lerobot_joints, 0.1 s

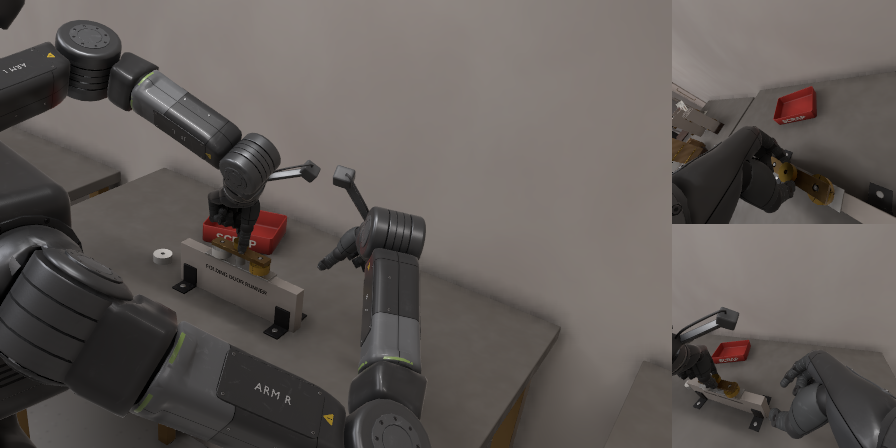R joints 52 40 -45 100 -107 58 -136, 522 -82 190, -14 66 -74, 98 21 0, 20, tips 15 23 124, 15 70 126, 6 44 74, -10 40 66, -21 39 60. L joints 100 17 -112 91 -107 97 -43, 506 122 128, 0 0 -100, -46 -89 0, 9, tips 12 -29 123, 18 -64 125, 7 -44 67, -9 -40 60, -21 -40 54. Torso joints 339. Base. Camera -230 -751 787, 66 59 -47, 70 -70 10
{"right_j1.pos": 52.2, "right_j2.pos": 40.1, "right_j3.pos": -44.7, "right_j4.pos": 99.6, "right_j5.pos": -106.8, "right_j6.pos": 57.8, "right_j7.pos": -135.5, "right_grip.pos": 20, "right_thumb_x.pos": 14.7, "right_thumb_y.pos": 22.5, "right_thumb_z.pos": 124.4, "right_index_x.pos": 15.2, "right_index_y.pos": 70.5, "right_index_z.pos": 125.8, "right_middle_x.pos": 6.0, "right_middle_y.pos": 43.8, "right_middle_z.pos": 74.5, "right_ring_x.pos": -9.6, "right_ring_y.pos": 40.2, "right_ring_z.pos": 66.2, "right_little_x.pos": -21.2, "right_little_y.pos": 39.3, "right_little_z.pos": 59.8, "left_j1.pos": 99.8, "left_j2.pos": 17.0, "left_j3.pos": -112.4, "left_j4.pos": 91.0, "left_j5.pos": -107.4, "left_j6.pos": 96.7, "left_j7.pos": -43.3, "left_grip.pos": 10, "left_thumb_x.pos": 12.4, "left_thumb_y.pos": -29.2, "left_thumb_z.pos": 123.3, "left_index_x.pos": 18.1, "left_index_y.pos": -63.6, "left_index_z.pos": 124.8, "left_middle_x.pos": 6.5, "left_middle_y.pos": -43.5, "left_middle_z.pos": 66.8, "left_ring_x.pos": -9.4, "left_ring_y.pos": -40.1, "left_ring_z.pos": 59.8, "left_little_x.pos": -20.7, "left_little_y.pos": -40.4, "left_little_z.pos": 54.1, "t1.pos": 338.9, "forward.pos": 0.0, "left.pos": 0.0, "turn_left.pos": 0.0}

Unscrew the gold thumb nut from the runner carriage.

{"right_j1.pos": 52.5, "right_j2.pos": 40.1, "right_j3.pos": -44.6, "right_j4.pos": 99.8, "right_j5.pos": -106.7, "right_j6.pos": 58.0, "right_j7.pos": -135.4, "right_grip.pos": 21, "right_thumb_x.pos": 14.8, "right_thumb_y.pos": 22.2, "right_thumb_z.pos": 124.4, "right_index_x.pos": 15.0, "right_index_y.pos": 70.8, "right_index_z.pos": 125.8, "right_middle_x.pos": 5.9, "right_middle_y.pos": 43.8, "right_middle_z.pos": 74.5, "right_ring_x.pos": -9.7, "right_ring_y.pos": 40.2, "right_ring_z.pos": 65.5, "right_little_x.pos": -20.9, "right_little_y.pos": 38.7, "right_little_z.pos": 59.1, "left_j1.pos": 97.1, "left_j2.pos": 9.7, "left_j3.pos": -110.2, "left_j4.pos": 73.4, "left_j5.pos": -93.5, "left_j6.pos": 107.7, "left_j7.pos": -24.6, "left_grip.pos": 0, "left_thumb_x.pos": 20.4, "left_thumb_y.pos": -47.2, "left_thumb_z.pos": 117.3, "left_index_x.pos": 18.1, "left_index_y.pos": -46.6, "left_index_z.pos": 118.8, "left_middle_x.pos": 6.5, "left_middle_y.pos": -43.5, "left_middle_z.pos": 63.7, "left_ring_x.pos": -10.4, "left_ring_y.pos": -40.1, "left_ring_z.pos": 57.7, "left_little_x.pos": -20.6, "left_little_y.pos": -40.3, "left_little_z.pos": 52.8, "t1.pos": 336.6, "forward.pos": 0.0, "left.pos": 0.0, "turn_left.pos": 0.0}
